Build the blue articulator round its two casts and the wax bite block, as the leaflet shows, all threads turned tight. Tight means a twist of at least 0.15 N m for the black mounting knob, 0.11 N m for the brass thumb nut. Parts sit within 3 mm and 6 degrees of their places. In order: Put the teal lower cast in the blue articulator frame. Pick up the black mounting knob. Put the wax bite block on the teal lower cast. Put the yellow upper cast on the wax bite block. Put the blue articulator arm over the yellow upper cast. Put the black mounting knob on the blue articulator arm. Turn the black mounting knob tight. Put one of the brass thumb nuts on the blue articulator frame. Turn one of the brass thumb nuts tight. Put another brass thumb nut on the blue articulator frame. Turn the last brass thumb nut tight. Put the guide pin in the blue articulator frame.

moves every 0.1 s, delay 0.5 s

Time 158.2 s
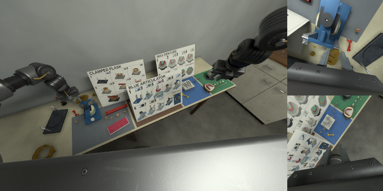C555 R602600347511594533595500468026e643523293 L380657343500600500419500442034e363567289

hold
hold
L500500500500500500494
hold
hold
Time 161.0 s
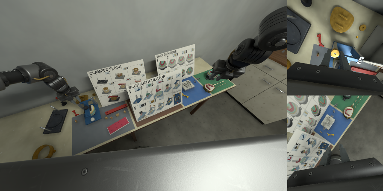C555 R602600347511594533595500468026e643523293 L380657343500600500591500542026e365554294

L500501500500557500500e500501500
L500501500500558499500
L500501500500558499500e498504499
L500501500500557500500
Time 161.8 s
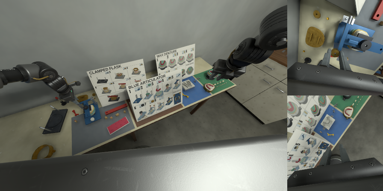C555 R602600347511594533595500468026e643522293 L380656343500600500540500408026e365551295

hold
hold
hold
hold
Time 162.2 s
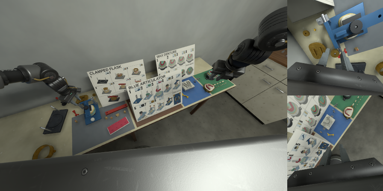C555 R602601347511594533595500468026e643523293 L380657343500600500481500402036e366552295

hold
L500500500500478500500
L500500500500456500500
L500500500500443500500
L500500500500443500500
L500500500500443500500
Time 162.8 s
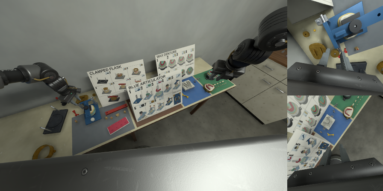C555 R602601347511594533595500468026e643523293 L380657343500600500480500402034e366551295

L500500500500443500500
L500499500500442500500
L500500500500442500500e499505499
L500500500500442500500
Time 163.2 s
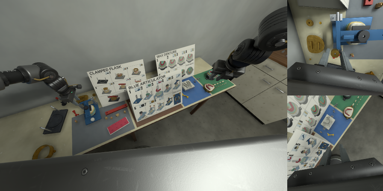C555 R602601347511594533595500468026e643523293 L380657343500600500528500404034e365554294

L501500500500444500500
L500500499500443500500
L500500500500443500500
L500500500500442500500
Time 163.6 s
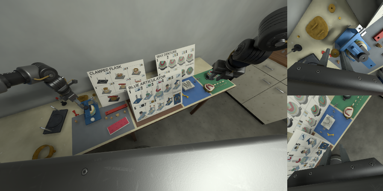C555 R602601347511594533595500468026e643523293 L380657343500600500588500452034e364558292

L500500500500443500500
L500500500499443500500
L500500500499443500500
L500499500500442500500e500505500
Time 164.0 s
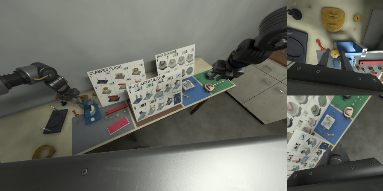C555 R602601347511594533595500468026e643523293 L380657343500600500596500529034e363560291

L500500499500443501500
L500500500500443500500
L500500500500443500500e500499500
L500500500500443500500
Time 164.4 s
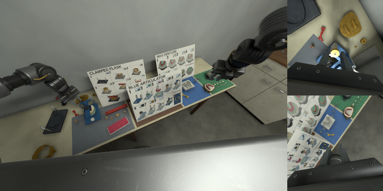C555 R602601347511594533595500468026e643523293 L380657343501600500546500589034e363564290

L500499500500443500500e500497501
L500500499500443500500
L500499500500443500500e500500500
L500500499500443500500e500497501
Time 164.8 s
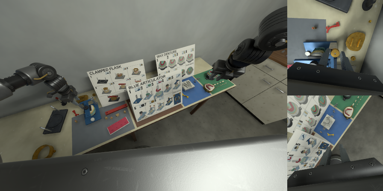C555 R602601347511594533595500468026e643523293 L380657343500600500469500595034e363567290

L500500500500443500500
L500500500500443500500
L500500500500446500500
L500500500500465500500
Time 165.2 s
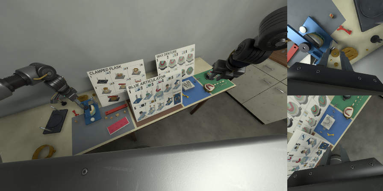C555 R602600347511594533595500468026e643523293 L380657343500600500410500544034e362566289

Le500499500
hold
L500499500500500500487
hold
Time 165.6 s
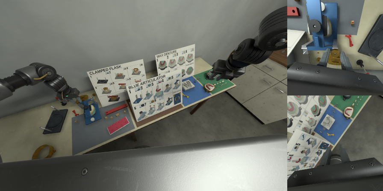C555 R602600347511594533595500468026e643523293 L380657343500600500405500467034e363567290

hold
hold
hold
hold
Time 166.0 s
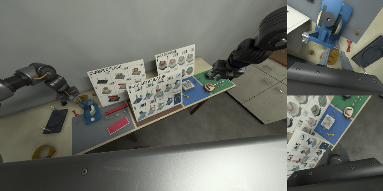C555 R602600347511594533595500468026e643523293 L380657343500600500420500440034e363567289

L500500500500500500494
hold
hold
L500501500500522500500
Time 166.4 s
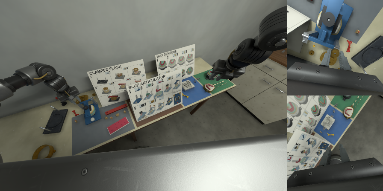C555 R602600347511594533595500468026e643523293 L380657343500600500420500440025e363567289

L500501500500544500500
L500501500500557500500
L500501500500558500500e500491502
L500501500500558500500
L500501500500557500500
L500501500500557500500
L500501500500558500500
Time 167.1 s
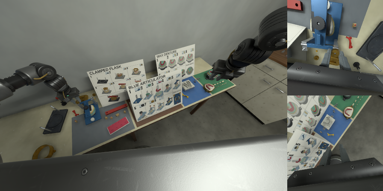C555 R602600347511594533595500468026e643523293 L380657343500600500404500474025e363567290

L500501500500558500500e502490505
L500501500500558500500
L500501500500558500500
L500501500500557500500
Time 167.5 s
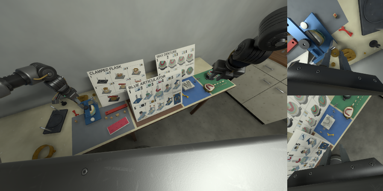C555 R602601347511594533595500468026e643523293 L380657343500600500414500551025e363564290

L500501500500557500500
L500501500500558500500
L500501500500558500500e503490505
L500501500500558500500
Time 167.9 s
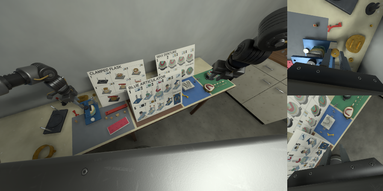C555 R602601347511594533595500468026e643523293 L380657343500600500477500597025e363560292

L500501500500557500500
L500501500500558500500
L500501500500558500500
L500501500500558500500
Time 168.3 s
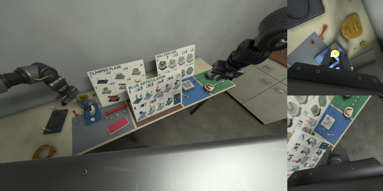C555 R602601347511594533595500468026e643523293 L380657343500600500554500584025e364558293

Re500499500 L500501500500558500500e500498501
L500501500500557500500e499503499
L500501500500548499500
L500501500500540499500
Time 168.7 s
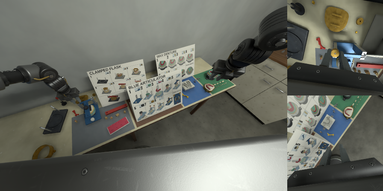C555 R602600347511594533595500468026e643523293 L380657343500600500598500521025e365554294

Re500499500 L501501500500535500500e499502499
L501501500500534500500
L500501500500534500500
L500501500500532500500
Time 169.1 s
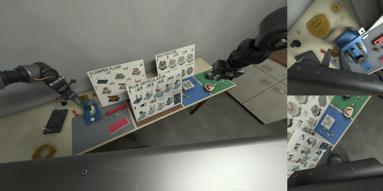C555 R602601347511594533595500468026e643522293 L380657343500600500584500446025e365552295

L500501500500521500500e500501500
hold
L500500499500502500500
hold
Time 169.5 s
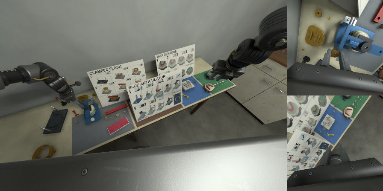C555 R602601347511594533595500468026e643522293 L380657343500600500549500413025e365553295

hold
L500500500500513500500
L500500500500523500500
L500500500500520500500
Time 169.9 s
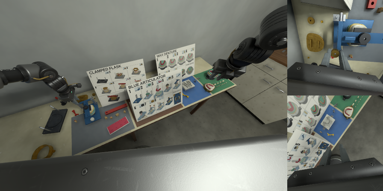C555 R602600347511594533595500468026e643522292 L380656343500600500526500404026e365552295

hold
hold
hold
L500500500500513500500
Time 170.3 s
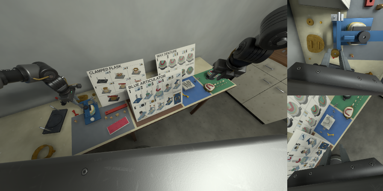C555 R602600347511594533595500468026e643522292 L380656343500600500516500401026e365551295

L500500500500523500500
L500500500500520500500
L500500500500509500500
hold
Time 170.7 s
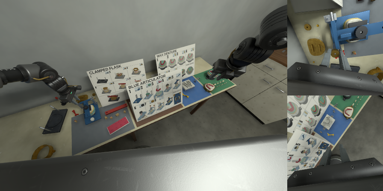C555 R602600347511594533595500468026e643522292 L380656343500600500504500400025e366551295

hold
L500500500500501500510
L500500500500501500508
hold
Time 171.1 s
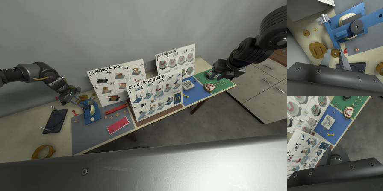C555 R602600347511594533595500468026e643522293 L380656343500600500482500402026e366550296

hold
L500498499
L500486500500497499500
L501473501500493499508
L501471504501483499500
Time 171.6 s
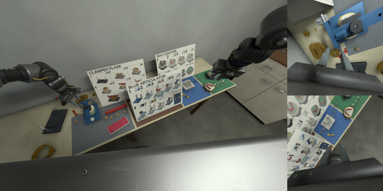C555 R602600347511594533595500468026e643522292 L380656343500600500481500402034e366550296

L501477506501474498500
L501484508501469498500
L501489509501468497500
L501494508501468497500
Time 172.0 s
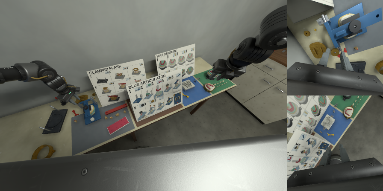C556 R602600347511594533595500468026e643522292 L380653343500600500483500401034e366549295

L501496507501468497500
L502496507501468497500
L502496508501468496500
L502497508501468496500e499502499
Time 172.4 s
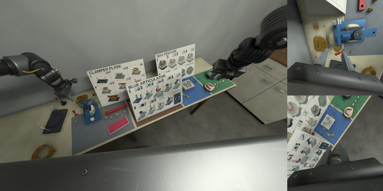C555 R602600347511594533595500468026e643522293 L380644346502600502519502402042e364545293

L501498508500469496500
L501498509500469496500
L502500507499469495500
L502499508500468495500
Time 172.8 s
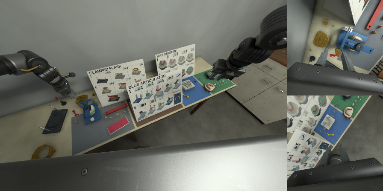C555 R602600347511594533595500468026e643522293 L381642349505600505559501420042e363547292

L501500507499468495500
L501502507499468495500
L501502508499468495500
L502503508499469494500
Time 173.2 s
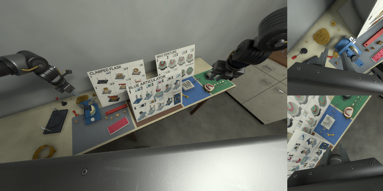C555 R602601347511594533595500468026e643523293 L382643352508599508588497452042e363549292

L502503508498469494500
L501504507498469494500
L502505508498469494500
L501506508498468493500
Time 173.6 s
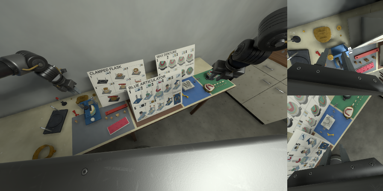C555 R602601347511594533595500468026e643523293 L382643355511599511599489495042e363552292

L502506508498469493500
L501506508497469493500
L502507508497469493500e503507503
L502508508497469492500
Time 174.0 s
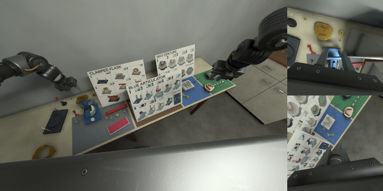C555 R602601347511594533595500468026e643523293 L383645358514598514591482537042e363556292

L502509507497469492500
L501510507496469492500
L501510507496470492500
L501511508496470492500
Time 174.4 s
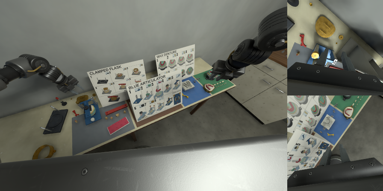C555 R602601347511594533595500468026e643523293 L384647361517597517564476573042e364560292

L501511508496470492500
L502512508496470491500
L502513508496470490500
L501514508495470490500
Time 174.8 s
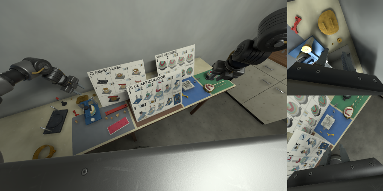C555 R602601347511594533595500468026e643523293 L384651365519596520525476594042e365564293

L502515508495470490500
L503518509495470491500
L503520509495471491500
L505522509496478493500
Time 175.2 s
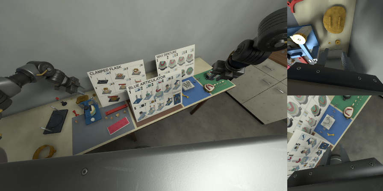C555 R602601347511594533595500468026e643523293 L385656368522595523482481597042e367570294

L505522508497485495500
L504515505
hold
L499500500500500500500
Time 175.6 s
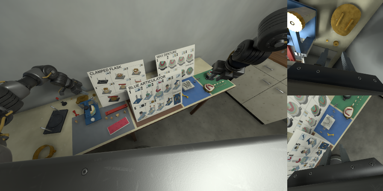C555 R602601347511594533595500468026e643523293 L386663371525593526442493581042e370576295

hold
hold
hold
L503509503
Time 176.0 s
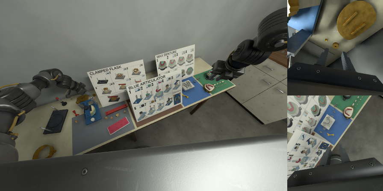C556 R602601347511594533595500468026e643523293 L387670374526593527428500570042e376582298

L506519506
L508526508
L507524508e523511513
L506520507
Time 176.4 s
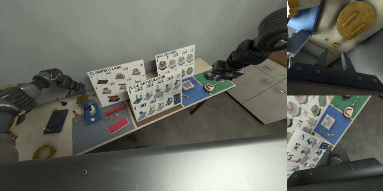C555 R602601347511594533595500468026e643523293 L387670374526593526428500570042e376582299

L504515505
L502508502
hold
hold
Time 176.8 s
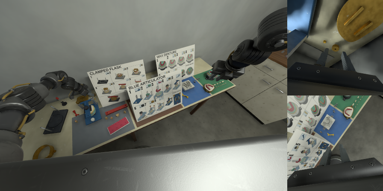C555 R602601347511594533595500468026e643523293 L389677376526593526428501570042e382585302

L500500500500499500479
hold
L500500500500500500500
hold
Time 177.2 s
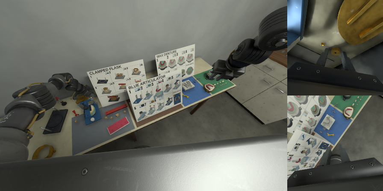C555 R602601347511594533595500468026e643522293 L391682378526593526428500570042e389588306

hold
hold
L500500500500500500493
L500500500500500500504
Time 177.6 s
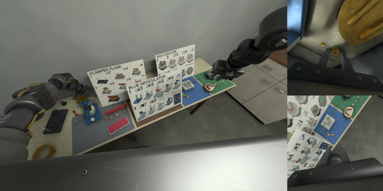C555 R602601347511594533595500468026e643522293 L391682378526593527428500569029e389588306

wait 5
L500486500
L500470499
L498454497500498500500
L496450490500496500500
L492454480500491500500
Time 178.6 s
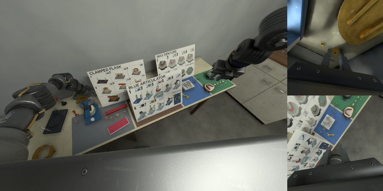C555 R602601347511594533595500468026e643522293 L391682378526593526428500569026e390588307

L490465469499486500500
L493474465499482500500
L499479467499480500500e472492466
L509482472499480499500
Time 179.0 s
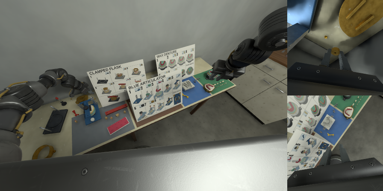C556 R602601347511594533595500468026e643522293 L391669377525593527427500568026e381583302

L518482477500480499500
L528482483500480499500
L533486486500481499500
L528499492500486499500
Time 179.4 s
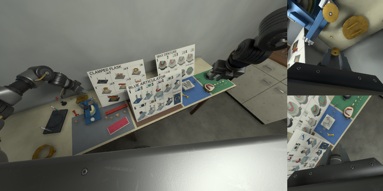C555 R602601347511594533595500468026e643522293 L387655366518593531414499552026e364578288

L518513495500492500500
L508514498500496500500
hold
hold
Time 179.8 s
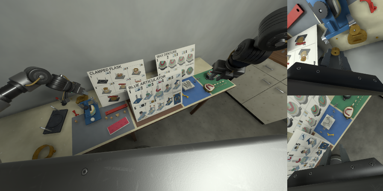C555 R602601347511594533595500468026e643522293 L395648357509593535403500526026e359576280

hold
hold
L500506500
L500512500
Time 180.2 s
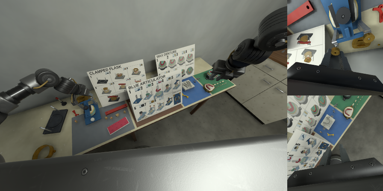C556 R602601347511594533595500468026e643522293 L402651355506593536401500515026e361579282

L499514499
L499511500
L500507499
hold
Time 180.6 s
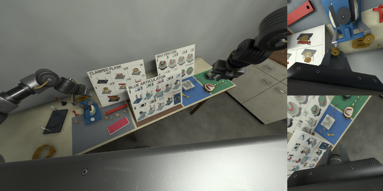C555 R602601347511594533595500468026e643522293 L402651355506593536401500515026e361579282

hold
hold
L500501500500500500510
L500501500500500500508
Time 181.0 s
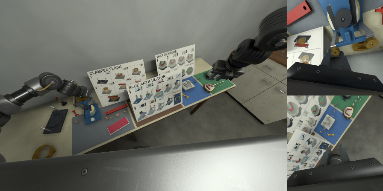C555 R602601347511594533595500468026e643522293 L402656355506593536401500515026e362581281

hold
hold
L500500500497499500500
L500499499492496500500
L501499499488494500500e513491524
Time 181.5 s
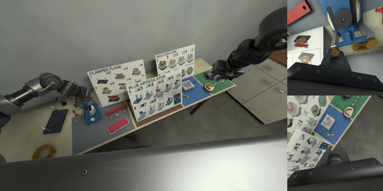C555 R602601347511594533595500468026e643522293 L402656355506593537401500515026e361582281

L501499498486493500500e515486528
L500500499486493500500e516484528
L499500498485492501500e519484529
L499501498486492501500e521486529
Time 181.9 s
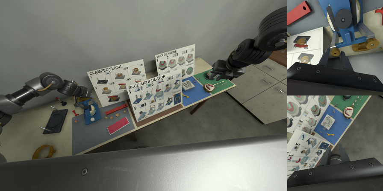C555 R602601347511594533595500468026e643522293 L402657355505594534401501514034e362582282

L500501498487493502500e521486526
L500501498490495502500
hold
L500500499498499500500
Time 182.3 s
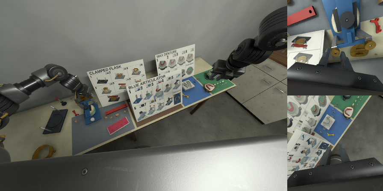C556 R602601347511594533595500468026e643522293 L402656354503599517400502504034e367577291

hold
L499499500500500500487
hold
hold
